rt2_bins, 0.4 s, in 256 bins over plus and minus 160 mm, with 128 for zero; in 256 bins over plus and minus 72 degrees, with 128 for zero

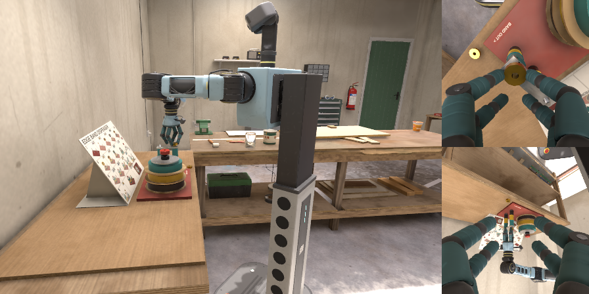R 388 -334 1166, 7 67 -74, -99 11 0, 46, tips 19 -31 131, 19 31 131, -19 30 131, -19 -31 131. L 487 140 1002, -1 1 -100, 0 100 1, 23, tips 19 19 132, 19 -20 131, -19 -17 131, -19 17 131. Base. Camera -480 1018 1322, 58 -77 -26, -80 -60 2

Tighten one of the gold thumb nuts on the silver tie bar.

0 128 128 128 128 128 128 150 128 128 128 128 128 128 128 128 128 128 128 128 125 120 128 128 128 73 243 128 105 116 128 157 108 128 158 109 128 99 108 128 128 128
